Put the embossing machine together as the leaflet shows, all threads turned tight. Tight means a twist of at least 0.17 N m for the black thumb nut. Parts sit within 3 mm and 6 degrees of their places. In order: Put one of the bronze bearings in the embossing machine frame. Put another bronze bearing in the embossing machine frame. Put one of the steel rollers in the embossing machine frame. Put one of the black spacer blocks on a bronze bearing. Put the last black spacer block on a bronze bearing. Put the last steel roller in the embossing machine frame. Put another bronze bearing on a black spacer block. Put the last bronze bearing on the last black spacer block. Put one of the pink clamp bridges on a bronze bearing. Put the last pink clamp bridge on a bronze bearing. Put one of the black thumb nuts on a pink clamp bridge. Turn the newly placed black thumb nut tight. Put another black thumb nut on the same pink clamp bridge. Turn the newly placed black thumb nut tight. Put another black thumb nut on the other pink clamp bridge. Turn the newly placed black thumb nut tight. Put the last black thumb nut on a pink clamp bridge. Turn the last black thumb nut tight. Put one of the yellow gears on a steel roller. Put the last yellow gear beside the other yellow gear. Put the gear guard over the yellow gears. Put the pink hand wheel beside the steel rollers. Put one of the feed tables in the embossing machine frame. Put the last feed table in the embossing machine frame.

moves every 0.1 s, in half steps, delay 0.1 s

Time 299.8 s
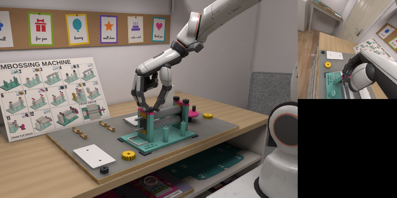C515 R507559463497600499400497497013t521550676i535583678m509585678r486561580l469559572e597459391

R503498500501504499500
R501498499501522499500
R501498499500542500500
R503498497500552500500
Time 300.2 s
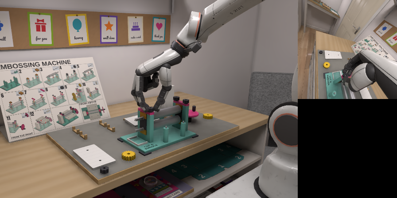C515 R507559463497600500400497509013t521550676i535583678m509585678r486561580l469559572e598459389

R503498497501546499500
R503498497501540499500
R501498499501536499500
R501498499501534499500t504524492i496485495m499487494
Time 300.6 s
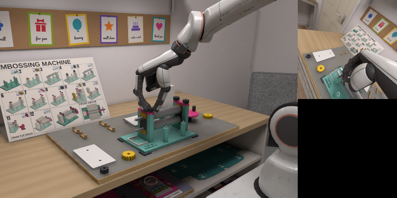C515 R507559463498600500409498541013t521550676i535583678m509585678r486561580l469559572e605460382

R503498500500534500500
R503498500500534500500
R501500499501534499500
R501500499501532499500
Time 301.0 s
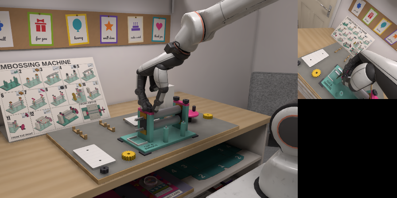C515 R507559463498600501423498563013t522550676i534584679m509584678r486561580l469559572e610461380

R501498499501532499500
R501498499501532499500
R503498500501520499500
hold
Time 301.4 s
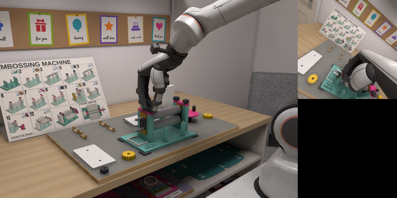C515 R507559463498600502440497580013t522550676i534584679m509584678r486561580l469559572e612461382

hold
R503500500499520499500
R501500499499540499500
R501498499500546500500
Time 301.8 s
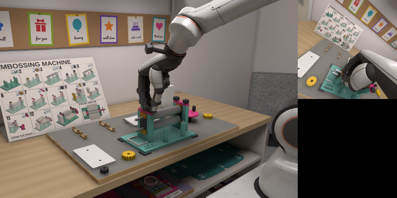C515 R507559463498600502449498586013t523550676i534584679m509584678r486561580l469559572e612461383

R500498500500548500500
R500498500499562499500
R500498500499580499500
R499498501500592497500t502524491i497484494m500489495
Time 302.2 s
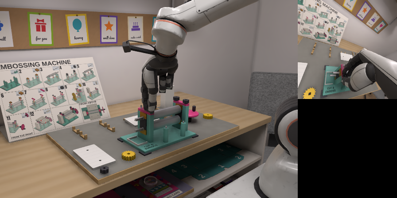C515 R507559463499600502491498600013t523550676i534584679m509583677r486561580l469559572e607460389

R499498501500594497500
R500498500497566497500
R500498500497526497500
hold
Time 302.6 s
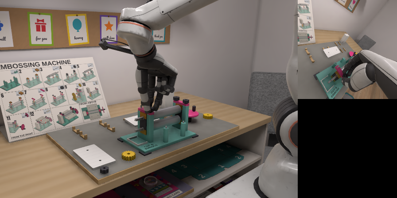C515 R506559463501600503546497589013t522549676i534583678m509584678r486561580l469559572e588459398

R503498500
R503498500500502500500
R503498500500530500500
R501498501499568501500
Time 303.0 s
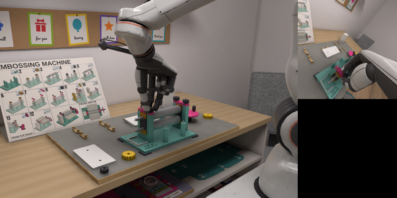C515 R506559463501600503550497587013t522549676i534583678m509584677r486561580l469559572e586459398

R500498503497590500500
R500498503499598499500
R500498503499598499500
R501498504497596500500
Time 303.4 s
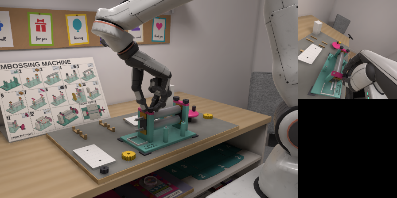C515 R506559463502600502593497536013t522549676i534583678m509584678r486561580l469559572e569463406

R503498503497566500500
R501498501497526500500
hold
hold
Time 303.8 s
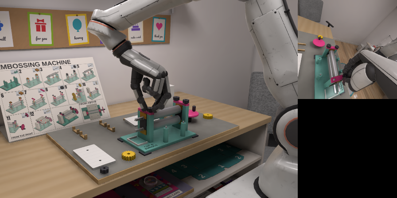C515 R506559463503600500600497497013t521549676i534583678m509584678r486561580l469559572e559467414

R504498502500542500500
R503498503500584500500
R504498504499594501500
R506498503499594501500
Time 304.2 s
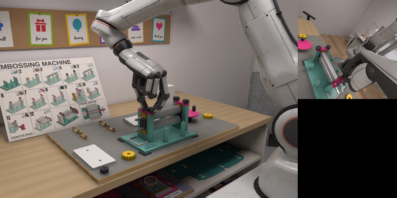C515 R506559464503600499591497458013t519549676i534583678m509584678r486561580l469559572e557470418

R504498502499598501500t510525492
R504498502499590501500
R504498502499556501500
R504498502500520503500
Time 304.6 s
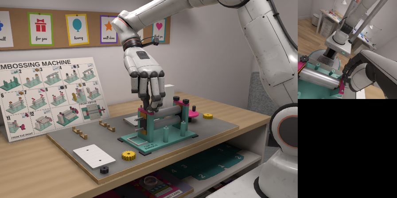C515 R506559464502600497545497411012t518550676i534583678m509584678r486561580l469559572e560471426

R506498500500504503500
Rt510524492i496484494
R503498500500504500500
R504498502500528500500
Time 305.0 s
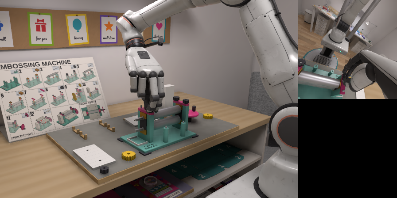C515 R506559464501600497541497409012t519550676i534583678m509584678r486561580l469559572e561470426

R506498500500548500500
R507498502500536500500
hold
R504498502500502503500
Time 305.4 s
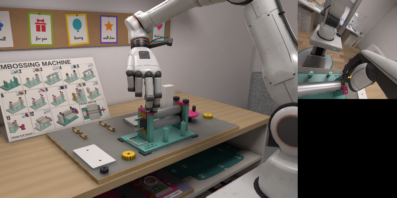C515 R506559464501600497517497401013t521550676i534583678m509584678r486561580l469559572e564469426

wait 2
Rt506519494i498487496m499492497
Rt502506498i499496499m500497499
Rt500499500i500501500m500501500
R506498500t500498500i499501500
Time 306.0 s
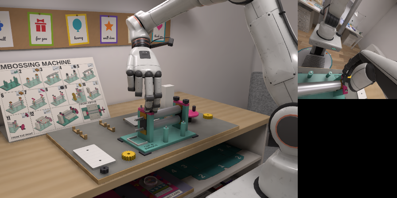C515 R506559464500600497517497401014t521549676i534584679m509584678r486561580l469559572e565469426

Rt500498500i500501499m500502499
Rt501498500i500502500
Rt501495500i500506500m500505500r500499502l500499502
Rm500505500r500500505
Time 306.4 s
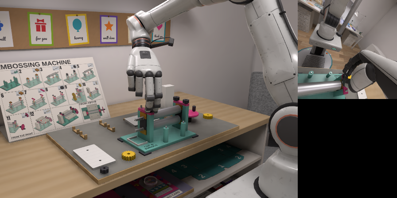C515 R506559464500600497517497401020t521546676i534587679m509587677r486561580l469559572e565469426

Ri500503499m500505500r500499506l501497507
Rm500501500r500495507l501499504
Rr500496506l502497505
Rr500498506l501498504
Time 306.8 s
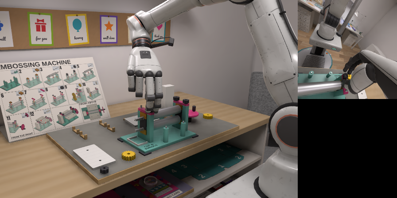C515 R507559464500600497517497401028t521542676i534591678m509592678r486558587l469557578e565469426

R501498499500494500500m500499500r500501505l501498504
R501498499500460500500r500500503
R500498497500422500500r500500502l500501502
R497500497501406499500
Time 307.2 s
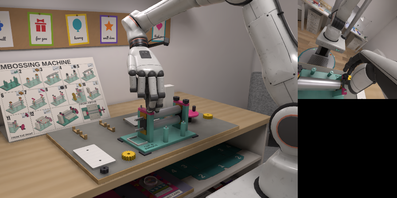C515 R507559464500600497537497407027t521542676i534591678m509591678r486557593l470554583e563469426

R497500497501404499500l500501502
R499500496501404499500
R502498496501402499500
R502498496503404497500
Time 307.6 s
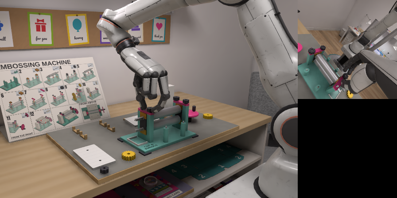C515 R506559464501600498590498456027t522542676i534591678m509591678r486557594l470555585e557470421

R502498496503404497500
R502498496501406499500
R503498497501404499500
R503496497503402500500
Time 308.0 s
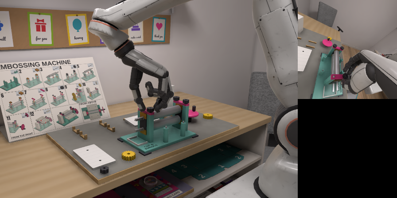C515 R506559463502600500596498528027t522542676i534591678m509591678r486557594l470555585e563465410

R504496496501402501500
R506496497501402501500
R504498499501404501500
R503498497501404501500
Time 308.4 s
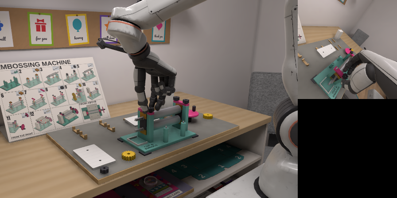C515 R506559463502600501552498585027t522542676i534591678m509591678r486557594l470555585e581459400

R506498497503404503500
R506496497503406503500
R506496497500412503500t500497500i500502500m500503500
R504494499501442504500t500492500i500508500m500508500
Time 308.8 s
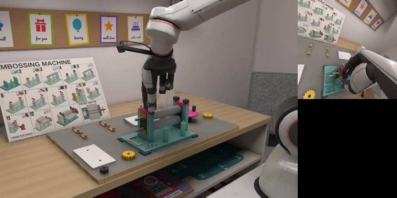C515 R507559463501600502483498598027t522542676i534591678m509591678r486557594l470555585e603459391

R503490500t500492500m500509500
Rm500506500
R500500500500500500500
R501502501
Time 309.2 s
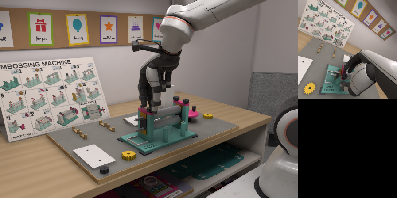C515 R507558462499600502466497594044t521534676i534599678m509600678r486557594l470555585e611460387

R501502504
R500502506
R498502507
R498500507
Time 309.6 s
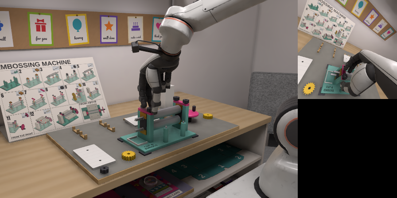C515 R507559463499600502466498594044t521534676i534599678m509600678r486557594l470555585e610460387

R500500508
R500500508
R498500507
R498500507i500502500
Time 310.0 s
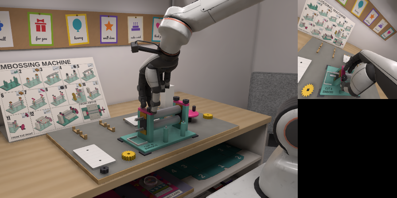C515 R506559465499600502466498594043t521534676i534597677m509600678r486557594l470555585e608460387

R497500508i500503501
R490500510i500505501
R479500512i500507501
R476500518i501510502
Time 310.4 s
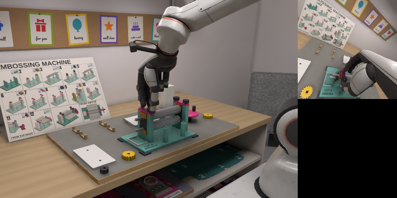C515 R505558466499600502466498594042t521532676i532592676m509600678r486557594l470555585e607460388

R475500524t501502500i502514503
R484504529t502506500i502517504
R491504534t502510499i503522505
R501506535t502515499i504527506
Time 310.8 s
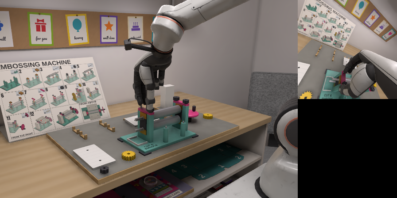C515 R501557470499600502466498594055t522521678i532593677m509600678r486557594l470555585e602459390

R512506530t499522498i501502500
R524506522t495527497i499493499
R529506513t492531496i499491498
R531508503t490534495i499495499
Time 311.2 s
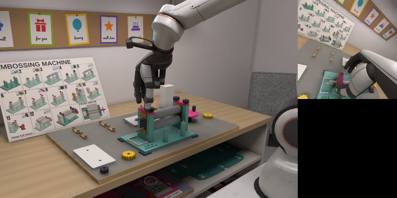C515 R503557473499600500467499594064t534517678i534603679m509600678r486557594l470555585e601459391

R527510496t488534495
R520510492t483533494i500499500
R510508490t480531494
R500508492t478528494
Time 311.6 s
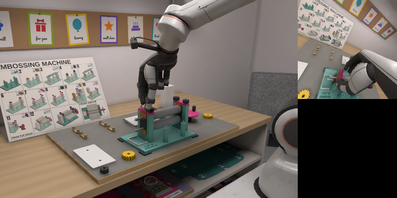C515 R505558469498600501468499595047t539532676i534600678m509600678r486557594l470555585e605459388

R493508496t477524494
R487506504t477521494
R483508514t476520493
R487510524t480517494
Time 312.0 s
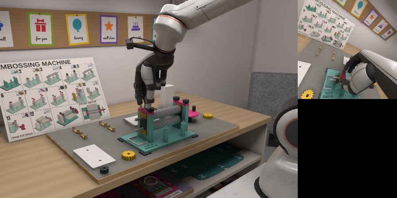C515 R502557467498600501467498594039t524539676i534600678m509600678r486557594l470555585e605459389

R494510534t483517494
R505510537
R515508538t492518496i500499500m500499500
R518500533t500510498i500495500m500495500
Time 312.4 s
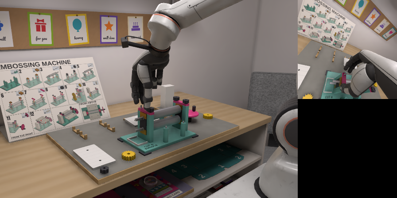C515 R500557470499600500468500595052t519526677i534600678m509600678r486557594l470555585e600459391

R514492523t500509499
R516484502t497509498i500495500m500495500
R520478475t495509499i500495500m500495500
R526484455t494510499i500499500m499500500
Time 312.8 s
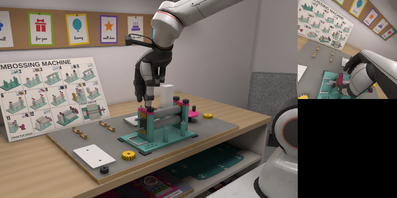C515 R503555472499600501468498595046t523527677i534594678m509594678r486557594l470555585e602459390

R527502447t500511498i499496499m500496499r500500498l500500498
R518520464t500502500i500499500m500499500r499500500l501500500
R507532485t500505500i500498500m500498500
R501526499t500502501m500500501r500500501
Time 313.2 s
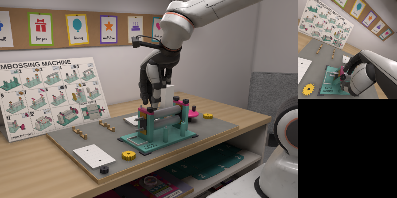C515 R507556463499600503466497594035t522535676i533591678m509591677r486557593l470555584e611461386

R500510500t500505500
Rt500505500
Rt500505499i500498500m500498499
Rt501513497i499494499m500493498r500501497l500501497
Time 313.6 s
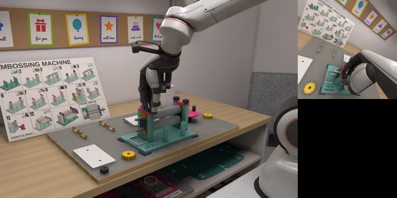C515 R507559463499600502466498594030t522540677i534590678m509591678r486557594l470555585e610460387

Rt500502500i500501500m501500500r499500500l499500500
R501500501t500504499i500499499m500498499r500500499l500500499
R500502500t499495502i501503501m500504501r500500502l500499502
Rl501500501
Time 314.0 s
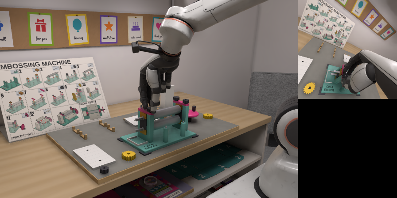C515 R507559463499600502466498594021t522546675i533589677m509588677r486557593l469556584e610460387

R501500501i500502501
R501498501
hold
R501500501500492500500
R503500500500472500500
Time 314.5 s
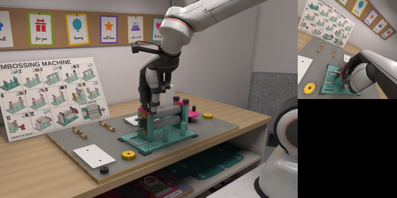C515 R507559463499600502466498594027t521542677i534591678m509591678r486557594l470556585e610460387

R503500500500456500500
R503498500500456503500
R503498503500462503500
R503498503501466501500t500503500i500498500m500498500
